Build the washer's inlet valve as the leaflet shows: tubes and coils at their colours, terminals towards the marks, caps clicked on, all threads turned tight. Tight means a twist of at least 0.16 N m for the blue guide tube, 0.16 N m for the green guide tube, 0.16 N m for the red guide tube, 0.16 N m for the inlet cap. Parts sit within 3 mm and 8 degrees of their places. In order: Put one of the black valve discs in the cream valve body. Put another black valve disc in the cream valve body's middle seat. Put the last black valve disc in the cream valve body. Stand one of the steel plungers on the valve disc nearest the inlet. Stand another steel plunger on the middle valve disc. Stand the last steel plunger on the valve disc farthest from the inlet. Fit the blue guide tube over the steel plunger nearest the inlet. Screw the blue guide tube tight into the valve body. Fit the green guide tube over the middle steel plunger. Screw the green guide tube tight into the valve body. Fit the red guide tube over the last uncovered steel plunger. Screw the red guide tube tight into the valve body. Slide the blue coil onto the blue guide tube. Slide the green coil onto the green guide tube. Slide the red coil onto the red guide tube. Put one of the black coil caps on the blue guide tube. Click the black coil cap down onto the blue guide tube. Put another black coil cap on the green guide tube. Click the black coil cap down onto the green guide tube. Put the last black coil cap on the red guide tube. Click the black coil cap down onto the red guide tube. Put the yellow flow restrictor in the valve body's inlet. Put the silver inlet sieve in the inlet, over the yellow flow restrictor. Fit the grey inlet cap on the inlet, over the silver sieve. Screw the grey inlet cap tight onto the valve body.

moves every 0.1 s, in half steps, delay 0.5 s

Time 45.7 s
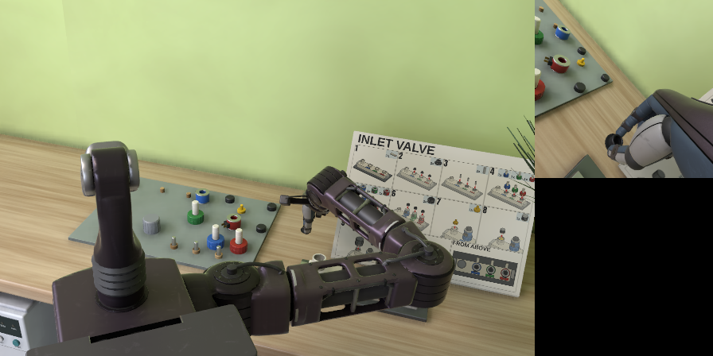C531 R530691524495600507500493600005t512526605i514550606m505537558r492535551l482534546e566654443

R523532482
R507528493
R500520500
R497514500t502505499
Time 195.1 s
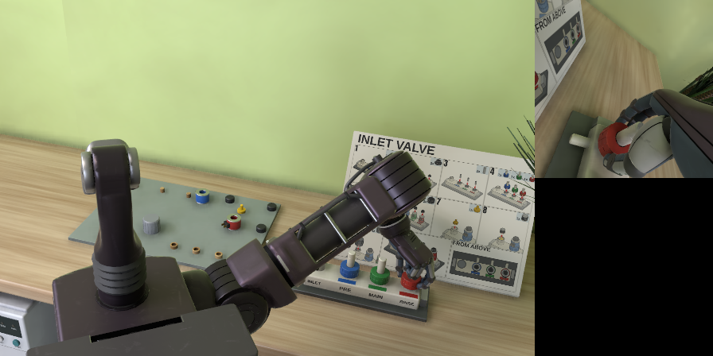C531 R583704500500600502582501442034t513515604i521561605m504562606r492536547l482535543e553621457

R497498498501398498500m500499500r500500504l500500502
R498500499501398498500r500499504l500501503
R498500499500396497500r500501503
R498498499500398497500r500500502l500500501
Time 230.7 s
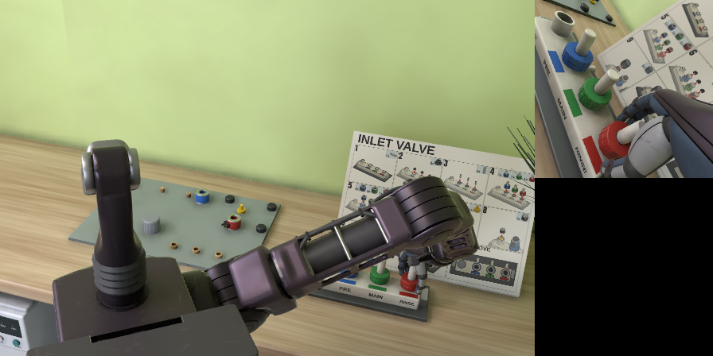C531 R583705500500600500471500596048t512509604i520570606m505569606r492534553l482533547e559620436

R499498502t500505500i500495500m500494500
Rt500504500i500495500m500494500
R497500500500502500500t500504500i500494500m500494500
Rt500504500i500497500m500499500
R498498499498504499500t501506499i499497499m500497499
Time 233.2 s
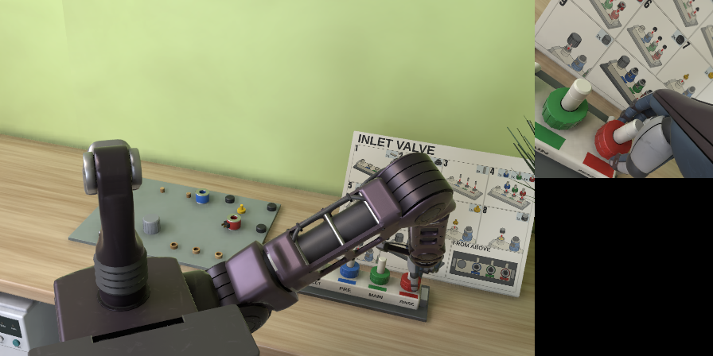C531 R584705500500600500538500592028t507519604i520561605m505558605r492535548l482534543e554612438

R494498501500478500500t505490500i499511500m500510500r499500503l500500502
R497500500500454500500t508490501i500507500m501511500r499499503l500499502
R499500502500434500500t506495501i500502500m501507500l500499505
R498502499500424500500t503500501i500498500m501501500r500500504
R498500499500428500500m500498500
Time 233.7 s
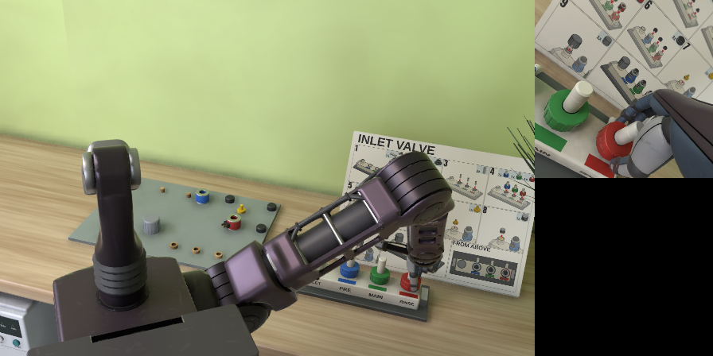C531 R583705500500600500539500592034t504516604i520564605m504561605r493534548l482534543e554612438

R498500499500440500500t501502500
R497498500500464500500r500500502l500500501
Rl500500501
Rl500500501
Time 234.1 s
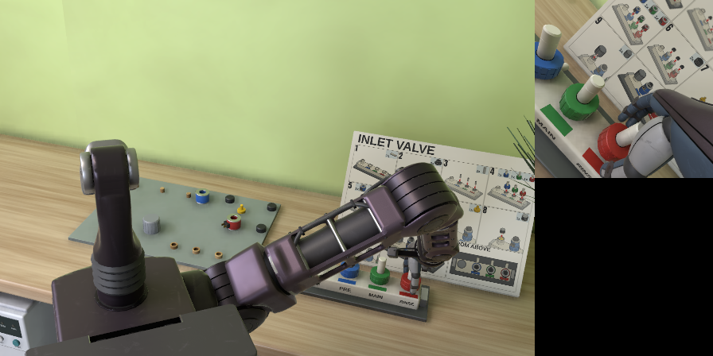C531 R583705501500600500504500600051t512507604i520571605m505571605r492533551l482533546e556615436

Rl500500501
Rt500505500i500495500m500495500
R497500500
Ri500495500m500495500
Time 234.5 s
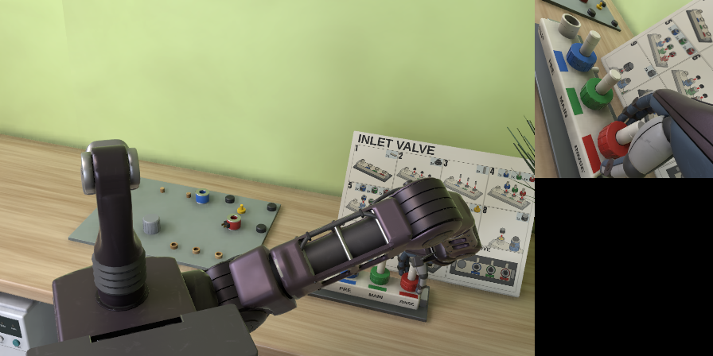C531 R583705500500600500469500595047t513509605i520569605m505569605r492533555l482533549e559621437

R497500500498502499500t500504500i500495500m500495500
Rt500504500i500495500m500495500
Rt500504500i500499500m500495500
R498498499500504500500t500506499i500497499m500498499
R498498499500520500500t501517496i499492498m500493497r500500498l501500499
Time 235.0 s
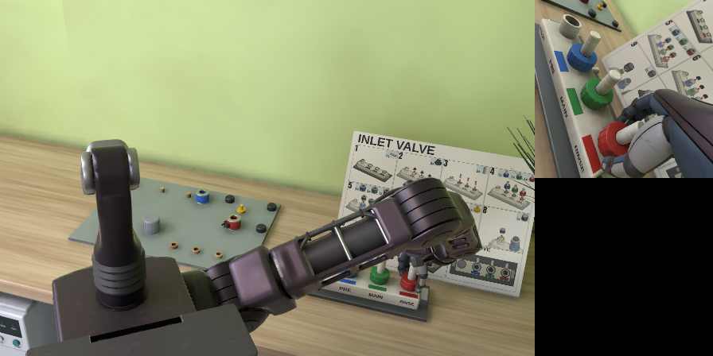C531 R583705500500600500469500595040t513513605i520565605m505565605r492533555l482533550e560622437

R498498499500538500500t502527492i498486497m500488496l501500498
R496498499500546500500t503529490i498485496m500486495r500500497
R497498500500548500500t505529490i498483496m499485495l500500498
R499498502500550500500t508528491m499484495r500500498l500500498
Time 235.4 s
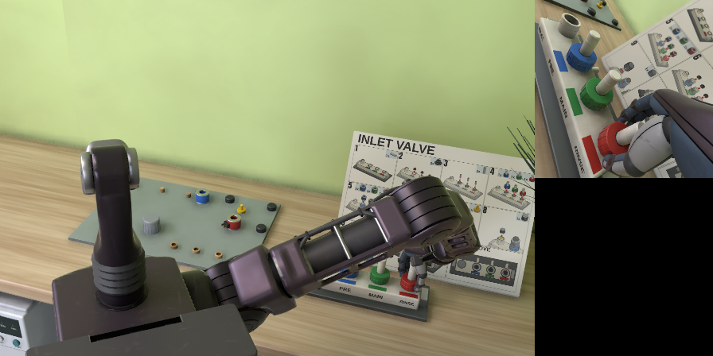C531 R583705500500600500470500595035t513515605i520563606m505562606r492533555l482533550e559621437

R499498502500550500500t511528491i497484496r500500498
R497498500501550498500t513529490r500500498l500500498
R498498499501546498500
R498498499500530500500t518529490r500500498l500501498
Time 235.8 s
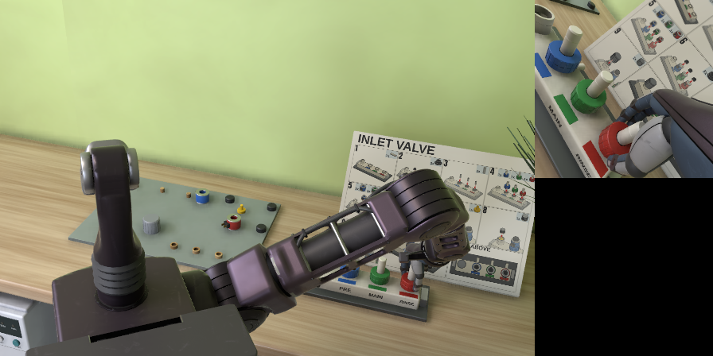C531 R582705500500600500495500600031t508518604i521562605m506562605r492533553l483533548e558618436

hold
Rt518528490i497483495m499489496r500501498l500501498
hold
Rt514522494i497487497m500492497
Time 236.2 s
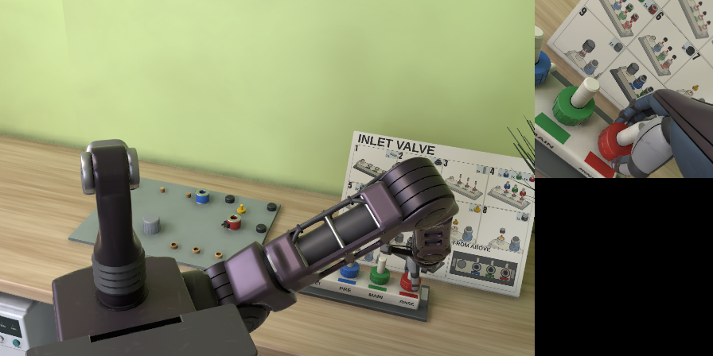C531 R583705500500600500530500595029t503519603i522560605m505560605r492533551l482533546e555614437

Rt505507499i499496499m500497499r500499500l500500501
R489498502500502500500t500499500i500501500m501501500r500499501
Rt500497500i500503500m500503500
Rt501495500i500505500m500505500
R492496501t505487500i499512500m500512500r500500503l500500501
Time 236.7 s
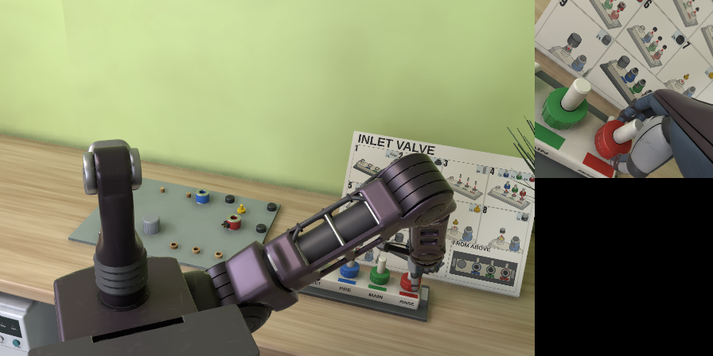C531 R584705500500600500538500592027t506520603i521561605m504558604r492534548l482535543e554612438

R496492502t508488501i499509500m501513500
R499486502t507492501i499503500m501508500l501498503
R500480500t504499501m500501500r500500502
R498468499t502502500l500499503
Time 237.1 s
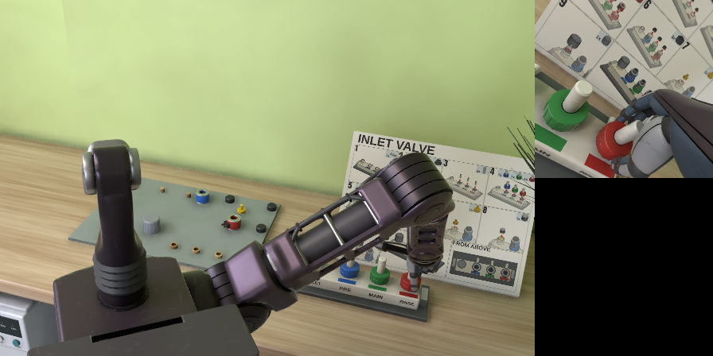C531 R583705500500600500539500592033t504517603i521564605m505561605r492533549l482534544e554612438

R496454499r500500502
R496442499
R497436500t500501500l500500502
R499434502r499501502
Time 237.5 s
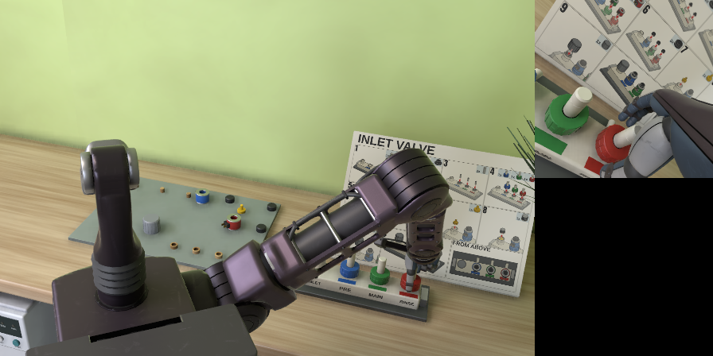C531 R583703500500600500539500592055t511505604i520572605m506573605r492533552l482533546e553611438

R499436502e463466507
R497440500e466472505
R496448499e470478503
R497460500e482486497
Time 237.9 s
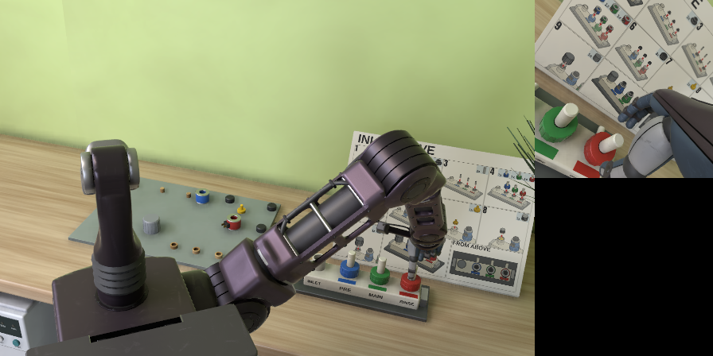C531 R583693500500600500539500592051t512507604i520571605m505571605r492533554l482533549e547604439

R500474500e496494492
R500488500e502500494
R498496499e502502497
Re503502500
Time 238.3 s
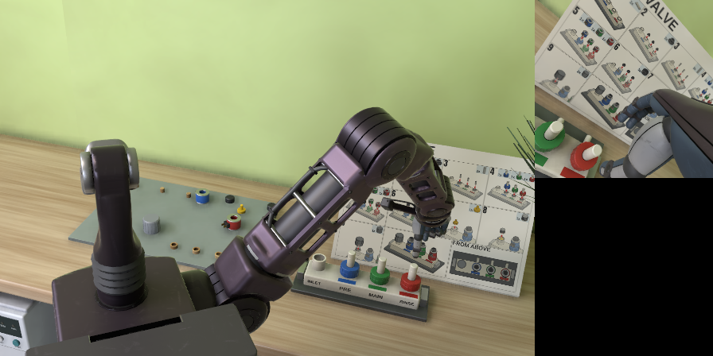C531 R583681500500600500539500592050t512508604i520571605m505571605r491534556l482533550e539597440

hold
hold
hold
hold
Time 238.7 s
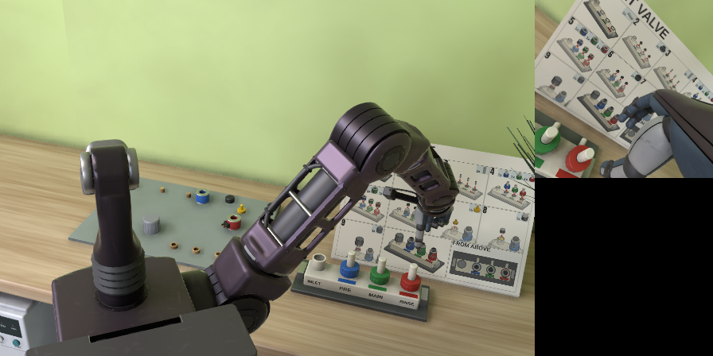C531 R583676500500600500539500592050t512508604i520571605m505571605r491534556l482533550e537594439

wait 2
R497500500
R493504510503500500500
R488512526510500500500
R480518545520500500500
R473522562527502500500
R461520573530504500500
R448516578530508502500e557558487
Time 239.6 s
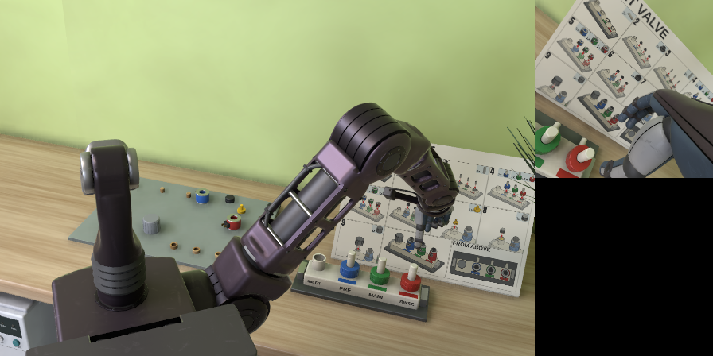C531 R583676500500600500539500592050t512508604i520571605m505571605r491534556l482533550e537594439

R434510578528510503500e561568487
R420502573524512505500e563580491
R411490561517512507500e556584498
R399480548509510509500e549588508
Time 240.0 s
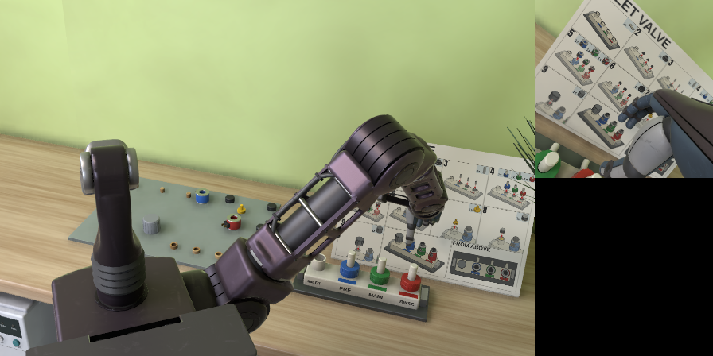C531 R579680509500599512539489591050t512508604i520570605m505571605r491534556l482533550e543599437

R394472530501506508500e538584515
R395464512494500508500e530578524
R400460499491494506500e520570530
R409460486488490503500e512558531
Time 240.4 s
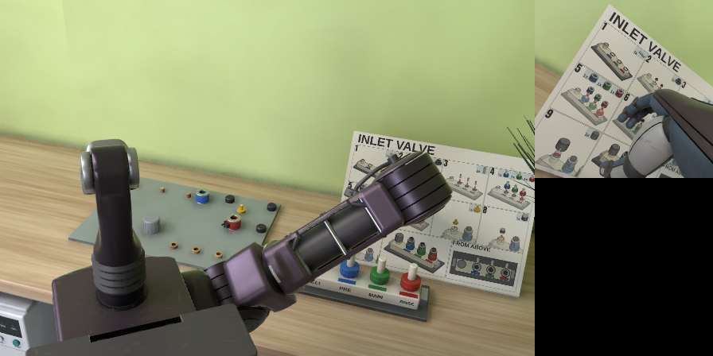C531 R567682526499595531546473585050t512508604i520570605m505571605r491534556l482533550e554612434

R422464478489488502500e506550529
R439466475490488500500e503542527
R456474478491490499500e500524520
R472484484494492498500e501516513
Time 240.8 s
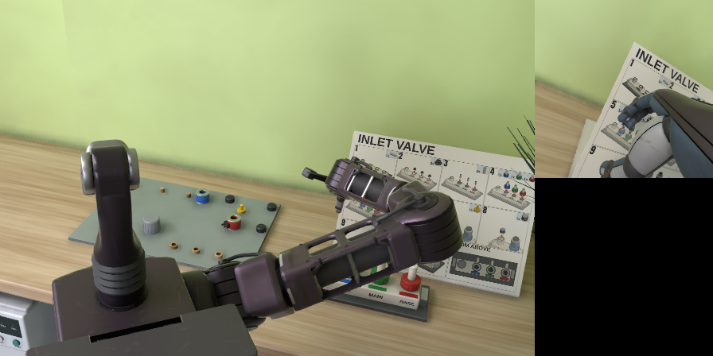C531 R546676533495594533551474582050t512508604i520570605m505571605r491534556l482533550e563629437

R486494492e498504506
Re500502500
hold
R500498500
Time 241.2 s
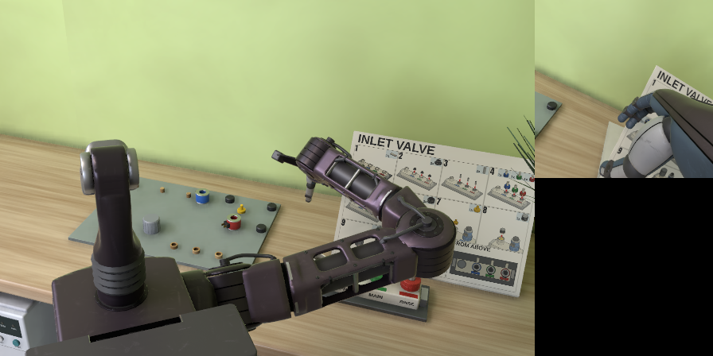C531 R529668529491596526545481587050t512508604i520570605m505571605r491534556l482533550e564640443

hold
R496502502499500502500
R491510509496496502500
R482522521494490505500e496526526
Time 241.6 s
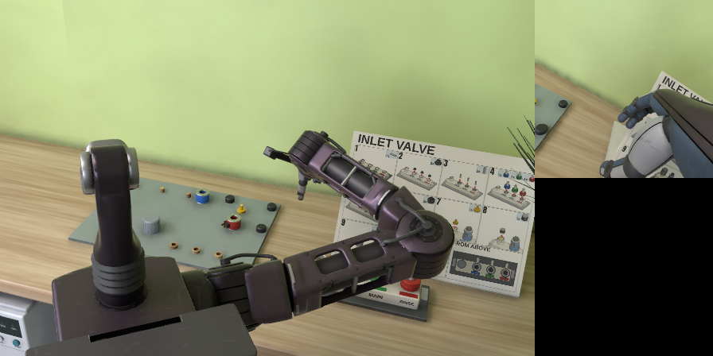C531 R526667527491597523542483589050t512508604i520570605m505571605r491534556l482533550e564642445

R466534537490484507500e492550549
R446544550489476509500e481556570
R422548560486468505500e466558584
R398544562487462501500
